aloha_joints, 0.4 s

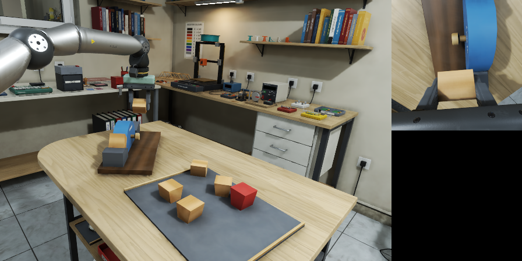R joints -25 54 -26 42 23 85 140, 708 202 167, 4 4 -100, -75 66 0, 49. Torso joints 428. Base. Camera 162 -633 406, 68 66 -32, 71 -70 6
[-0.442, 0.949, -0.451, 0.726, 0.399, 1.477, 2.440, 0.45, 0.428, 0.000, 0.000, 0.000]

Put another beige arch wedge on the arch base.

[-0.441, 0.949, -0.450, 0.726, 0.400, 1.477, 2.438, 0.36, 0.428, 0.000, 0.069, 0.000]
